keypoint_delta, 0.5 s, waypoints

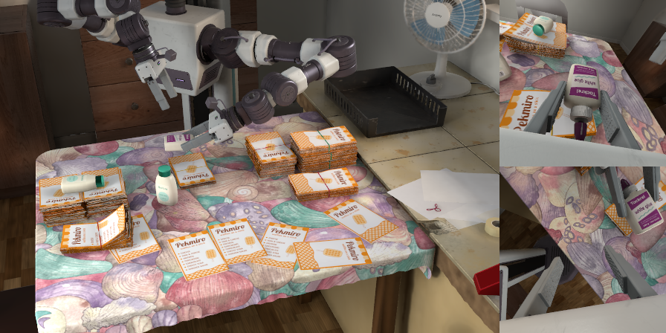R -251 771 1706, 37 93 -6, -16 0 -99, 73. L -200 832 1564, -90 43 -5, -5 1 100, 55. Camera 902, -1 50 86, 100 2 0

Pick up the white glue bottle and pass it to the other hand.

R509497494493502503494503503 L415523553521499546487499568
